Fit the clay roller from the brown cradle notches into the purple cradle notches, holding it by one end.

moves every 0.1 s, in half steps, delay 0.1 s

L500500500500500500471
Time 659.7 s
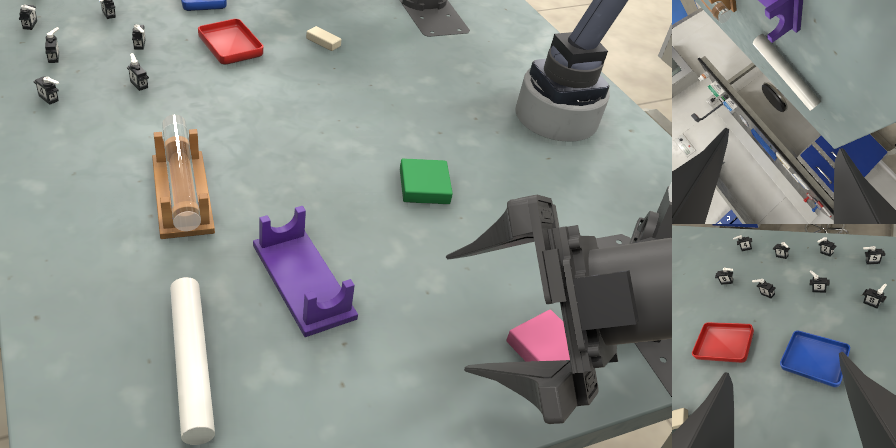C544 R480602503439555442430498572075 L529601337414548518519562424075

L491502505495506498500
L479508512485516497500
L456512525468532495500
L433518536451550495500
L410520544435564498500
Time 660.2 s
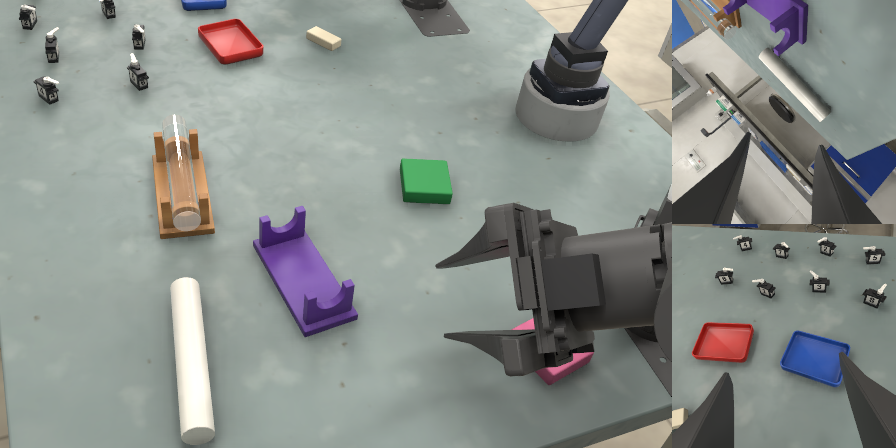C544 R480602503439555442430498572075 L526602341417551525511559420046

L394522548425576501500
L385524549416580506500
L381526549415584512500
L381528549413588517500
L382528548415590521500
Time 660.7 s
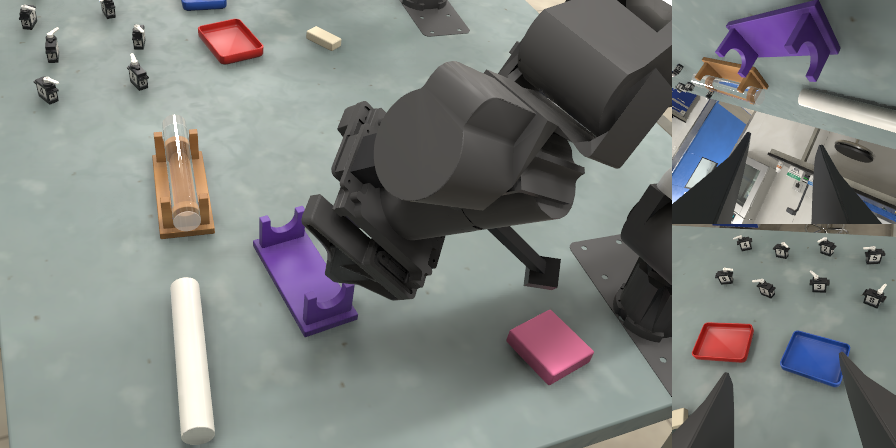C544 R480602503439555442430498572075 L507605356435563542465524409046

L383530550417594524500
L385534553419598527500
L392538552424596529500
L402540551430592530500
L420540541441580529500
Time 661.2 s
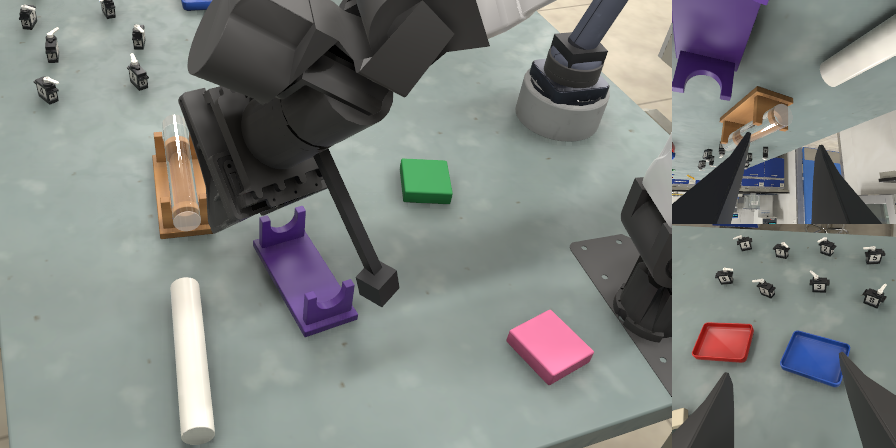C544 R480602503439555442430498572075 L486611369452575545420483442046

L441536529453566527500
L458526515466546521500
hold
L481502499486516512500
hold
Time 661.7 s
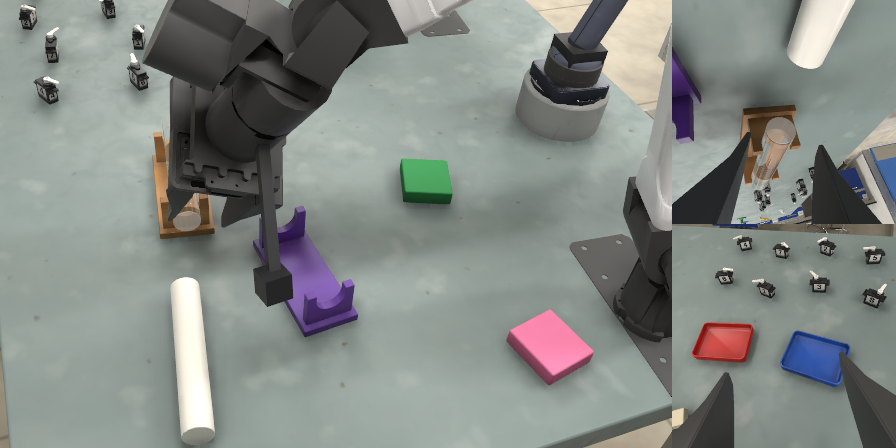C544 R480602503439555442430498572075 L478618375458580542409465477046

hold
L488506502
L481522511498500504500
L477536520
L475546528
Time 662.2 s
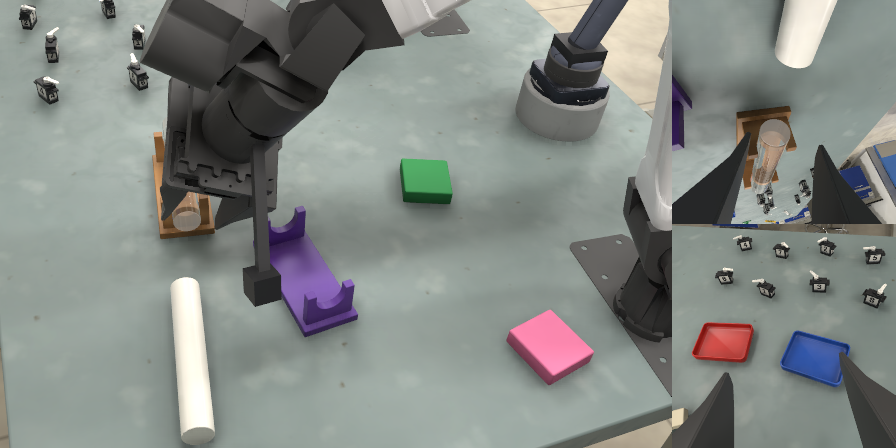C544 R480602503439555442430498572075 L477619376458581542409463480046

L476540530500498504500
L480530525500500504500
L482518517
hold
hold
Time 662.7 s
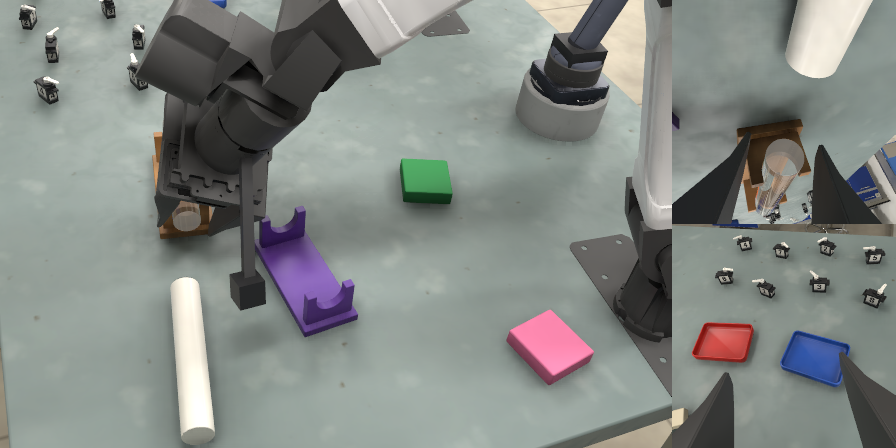C544 R480602503439555442430498572075 L475626380459581542409463482046

L493502499501498502460
L495502498500498500460
L496502498500498500460
L497502499500498500475
hold
hold
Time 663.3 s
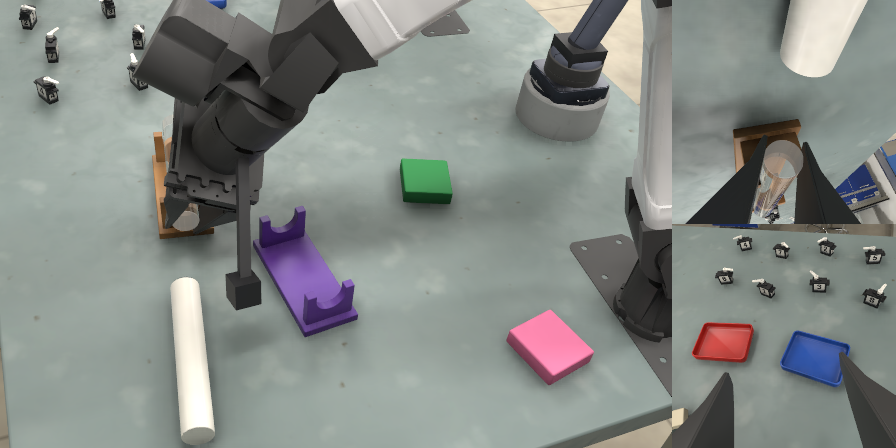C544 R480602503439555442430498572075 L474626381458580542409462482024

L499482498
L504462495
L515436487501494497500
L534418474500490496500
L562424456501486490500
L589438438501484486500
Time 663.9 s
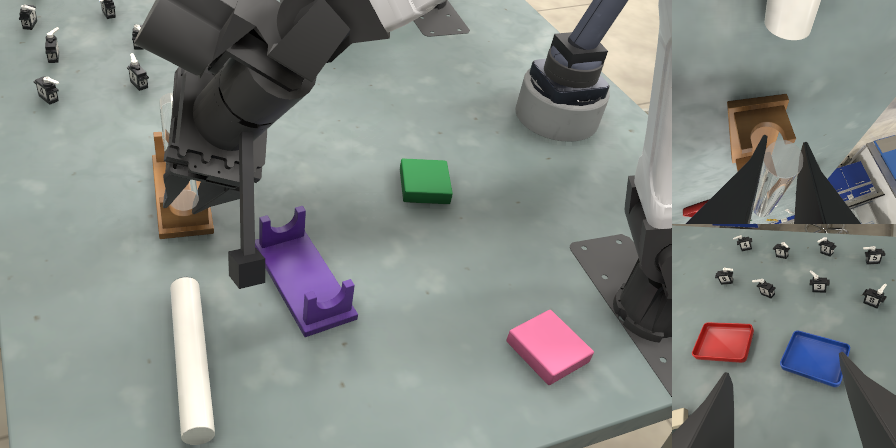C544 R480602503439555442430498572075 L474616379455579541411460480024

L613460427502482483500
L626480426504482482500
L629494427506484483500
L625504429507486484500
L615512435507488489500
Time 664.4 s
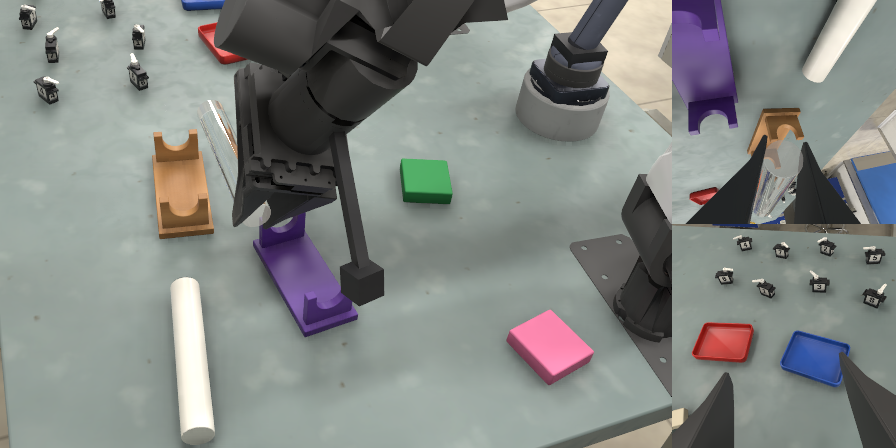C544 R480602503439555442430498572075 L491609365455582536412465469024

L602520445507490492500
L573526463507494496500
L544528477
L518520492504502502500
hold
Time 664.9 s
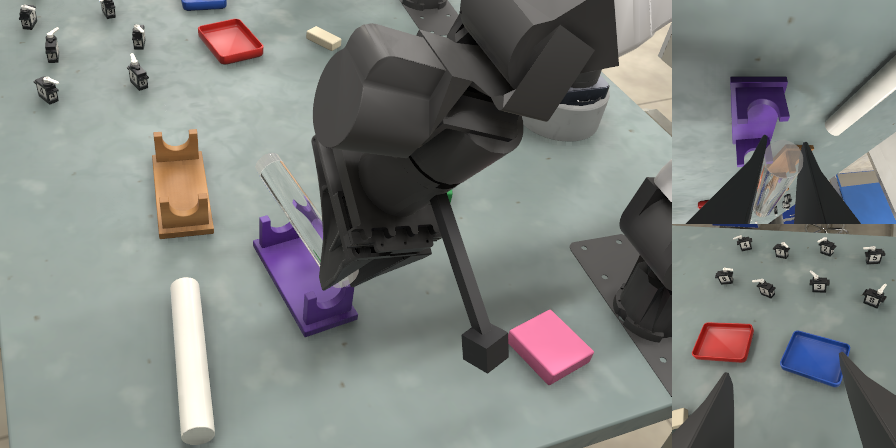C544 R480602503439555442430498572075 L510613353457584534413472458024

hold
hold
L491486508502504503500
L492482509503504501500
L487498510504504502500
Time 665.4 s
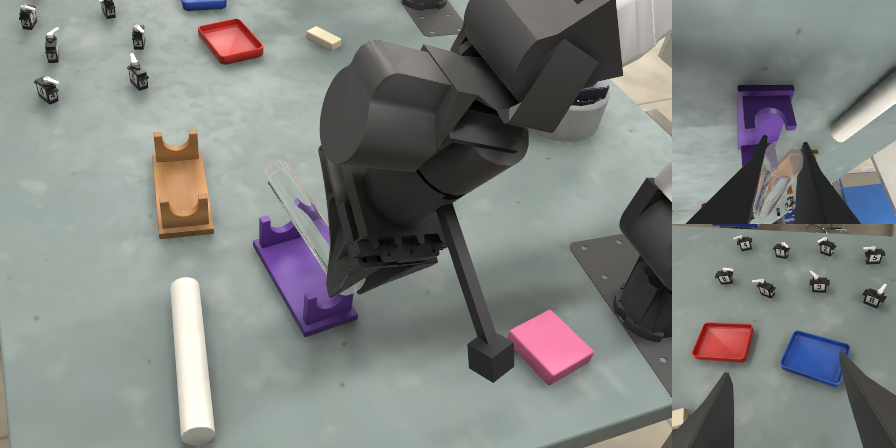C544 R480602503439555442430498572075 L510614353457584534413472459024

L487524510504504502500
L492544507
L491546505
L485536502
L482528501
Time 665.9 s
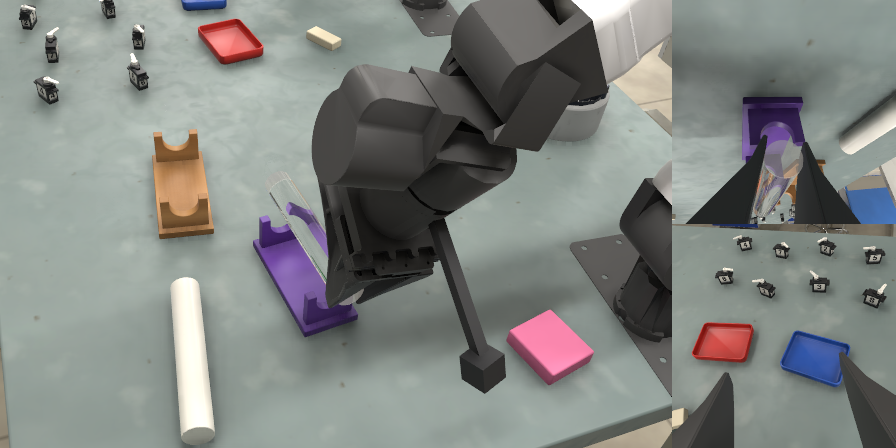C544 R480602503439555442430498572075 L511620354460584536412475459024

L482524501
L485522502
L488522502501502506500
L491520505
hold
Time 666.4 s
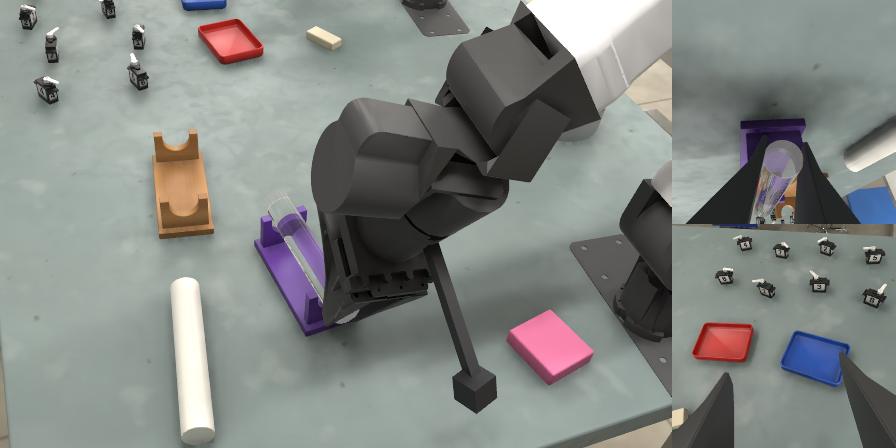C544 R480602503439555442430498572075 L510625354459584535412474459024

L493506504
hold
L497502502501502502500
hold
hold
L500500500500500500500
hold
hold
hold
L500500500
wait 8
L500500500500500500522
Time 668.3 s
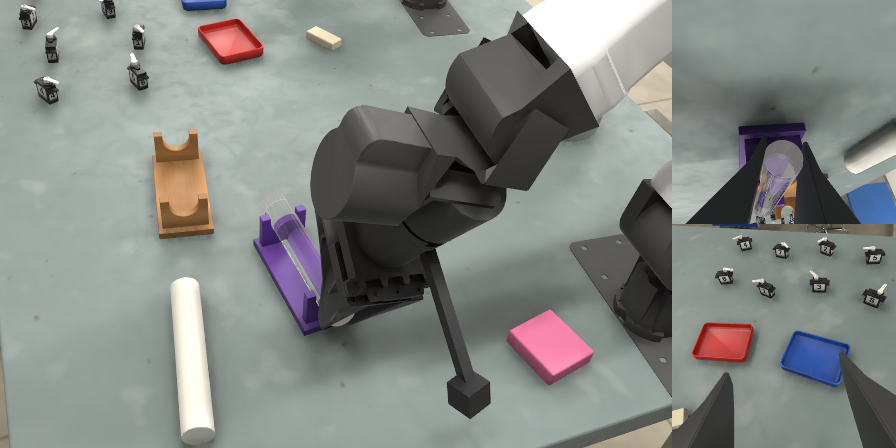C544 R480602503439555442430498572075 L510626355458583536413473459024

hold
hold
hold
L502494496
L510480490
L520456482501502502500
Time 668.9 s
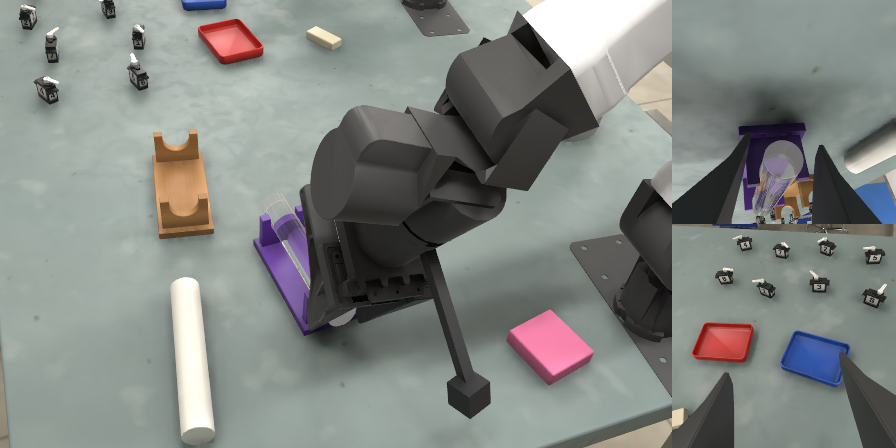C544 R480602503439555442430498572075 L510626354457583536413473459046

L531428473
L540408473502504499529
L546398481504506495500
L550404490
L548422500
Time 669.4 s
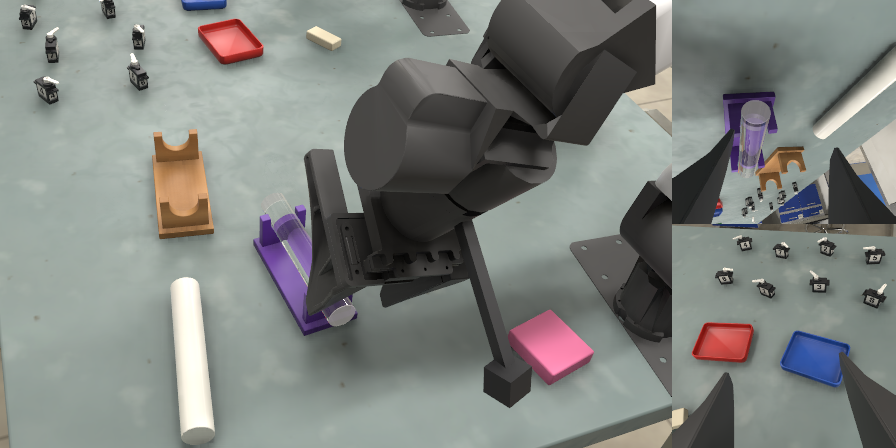C544 R480602503439555442430498572075 L511610347452581533416467458075

L543446508
L535470513
hold
hold
hold
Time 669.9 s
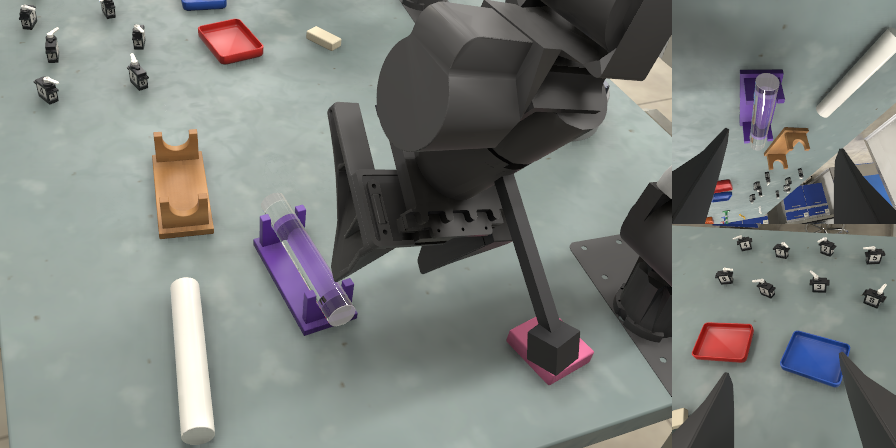C544 R480602503439555442430498572075 L516601346456583535413471459075

hold
hold
hold
hold
hold
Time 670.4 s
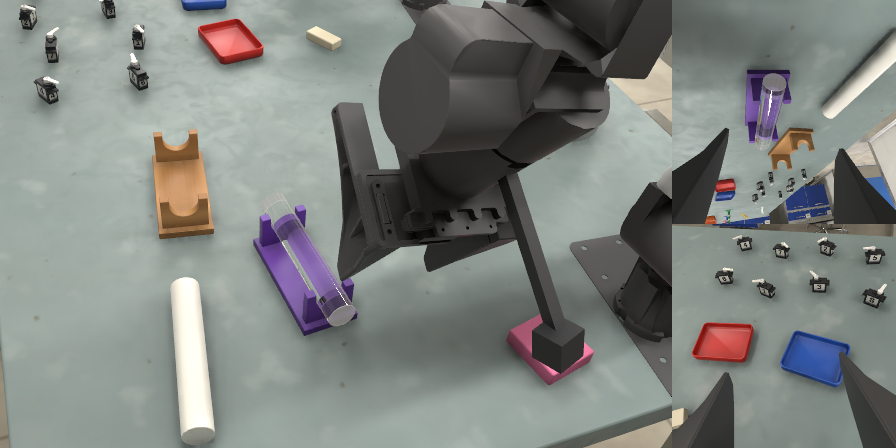C544 R480602503439555442430498572075 L517601347457583536413473459075

hold
hold
hold
hold
hold
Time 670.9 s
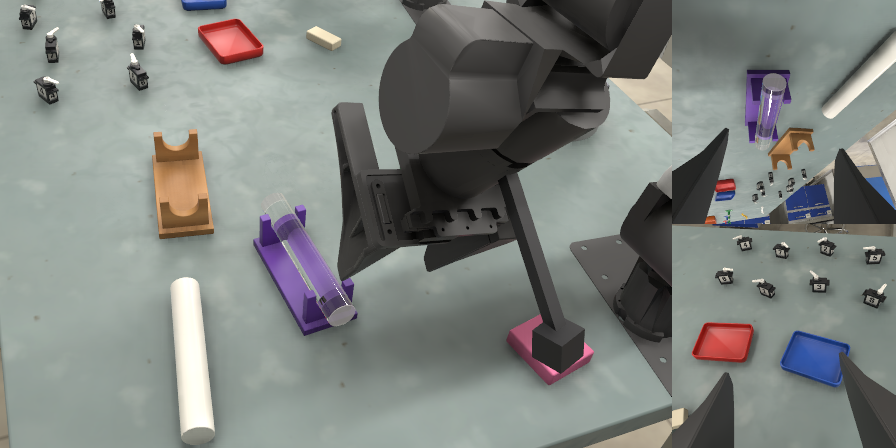C544 R480602503439555442430498572075 L517601347457583536413473459075

done
